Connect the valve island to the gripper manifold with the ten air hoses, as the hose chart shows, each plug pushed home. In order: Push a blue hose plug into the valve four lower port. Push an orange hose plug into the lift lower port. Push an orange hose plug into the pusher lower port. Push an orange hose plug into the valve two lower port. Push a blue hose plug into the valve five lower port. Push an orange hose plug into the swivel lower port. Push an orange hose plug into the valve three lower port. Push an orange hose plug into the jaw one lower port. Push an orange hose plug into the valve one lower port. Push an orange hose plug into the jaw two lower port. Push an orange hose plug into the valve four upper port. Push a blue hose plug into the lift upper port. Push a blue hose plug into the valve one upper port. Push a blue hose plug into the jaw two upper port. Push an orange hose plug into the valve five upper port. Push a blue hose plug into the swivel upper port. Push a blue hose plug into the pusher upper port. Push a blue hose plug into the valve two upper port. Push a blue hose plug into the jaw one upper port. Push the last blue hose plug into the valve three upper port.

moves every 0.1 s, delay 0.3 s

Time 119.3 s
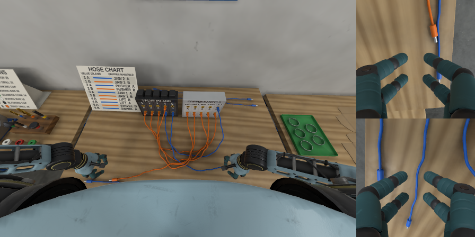C558 R568659272500600500482500598022t519481631i519519631m481519631r481481631e627565242 L404653274500600500487500401022t519519631i519481631m481480631r481519631e376530252 E500560

R503513471500508500500 L480528482499496501500
R503506480500505500500 L485521486499497501500
R502502488 L491513491
hold
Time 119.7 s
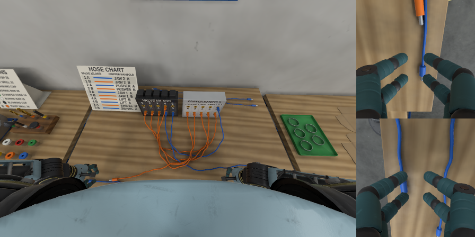C558 R570666259501600500498500600022t519481631i519519631m481519631r481481631e627565239 L393663265500600500498500400022t519519631i519481631m481480631r481519631e375536250 E500560

hold
hold
hold
hold
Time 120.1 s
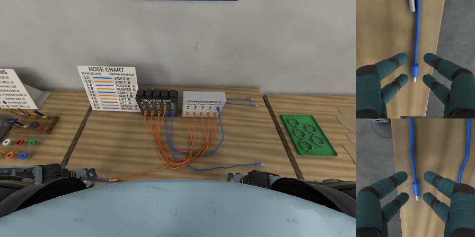C558 R570667255501600500502500600022t519481631i519519631m481519631r481481631e627564239 L390668263500600499500499400022t519519631i519481631m481480631r481519631e374539249 E500560

hold
R501500500
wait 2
R501505499500498500500 L500509500501501500500
R501510499500496500500 L499518501501502500500
R501516499500494500500 L499524501500502500500
R500519499500493500500 L499524500
